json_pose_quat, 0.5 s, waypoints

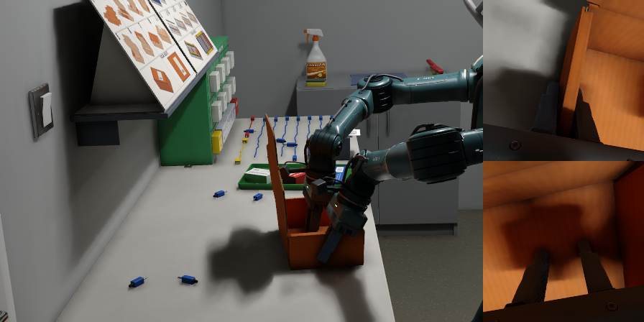R 518 6 16, 18 4 -98, 19 -98 0, 35. L 489 170 31, 48 8 -87, 17 -99 1, 13. Base. Camera 454 1658 667, 12 -95 -28, -99 -11 -6
{"right": {"position": [0.518, 0.006, 0.016], "rotation": [0.009, -0.991, -0.093, -0.092], "gripper": 0.035}, "left": {"position": [0.489, 0.170, 0.031], "rotation": [0.019, -0.964, -0.084, -0.250], "gripper": 0.013}, "base": [0.000, 0.000, 0.000]}

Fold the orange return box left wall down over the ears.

{"right": {"position": [0.518, 0.005, 0.000], "rotation": [0.008, -0.992, -0.095, -0.088]}, "left": {"position": [0.491, 0.170, 0.024], "rotation": [0.027, -0.963, -0.086, -0.255], "gripper": 0.006}}
